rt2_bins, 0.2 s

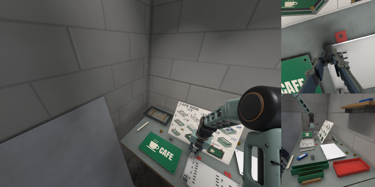R 491 121 60, 1 2 -100, -1 -100 -2, 21. Base. Head 37 29. Camera -8 189 721, 70 52 -49, 60 -80 0

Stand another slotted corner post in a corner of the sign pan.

0 129 128 126 128 128 128 255 128 128 128 128 128
